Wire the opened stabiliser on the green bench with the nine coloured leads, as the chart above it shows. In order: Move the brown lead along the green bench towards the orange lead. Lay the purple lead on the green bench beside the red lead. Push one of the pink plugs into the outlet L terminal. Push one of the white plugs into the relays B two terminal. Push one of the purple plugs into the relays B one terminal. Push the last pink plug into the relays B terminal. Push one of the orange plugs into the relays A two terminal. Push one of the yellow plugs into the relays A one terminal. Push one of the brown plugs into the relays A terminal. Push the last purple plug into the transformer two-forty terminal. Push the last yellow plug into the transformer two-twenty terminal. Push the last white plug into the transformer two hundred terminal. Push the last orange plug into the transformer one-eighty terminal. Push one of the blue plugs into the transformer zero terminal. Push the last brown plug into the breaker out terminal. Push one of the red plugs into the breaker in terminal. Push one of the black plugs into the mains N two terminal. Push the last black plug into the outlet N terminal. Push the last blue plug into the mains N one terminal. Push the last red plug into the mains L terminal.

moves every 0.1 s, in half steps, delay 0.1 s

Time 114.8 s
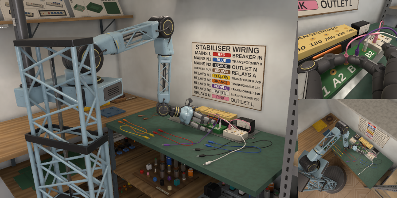C517 R581650631595531501500502400003t500483659i530594677m500510660r470595677e515513627

hold
Rt500516489m500478486
R500502500t500508496m500489495
R500500500t500499500m500499500
R501500502500502500500m500501500
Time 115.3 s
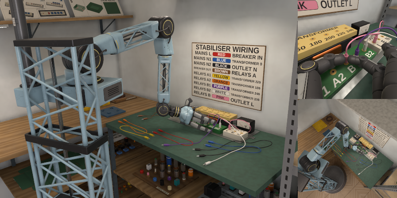C517 R581650631595531501500502400003t500483659i530594677m500510660r470595677e515513627

R504498502497504500500t500499500
R510498503493508500500t500498500m500502500
R512498503490512500500t500497500m500503500
R511500504t500494500i500506497m500508500r500505497
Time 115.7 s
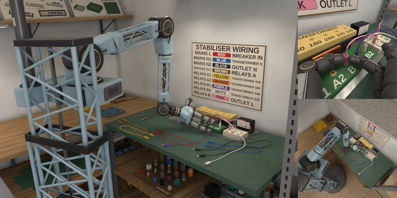C517 R582650631595531496496499400006t500482659i530594677m500511660r470595677e515513628

R507500502497504500500t500494499i500517491m500509500r500516491
Rt500497499i500520488m500507499r500522486
Rt500501499i500519487m500502500r500519488
Ri500514489m500499500r500514490
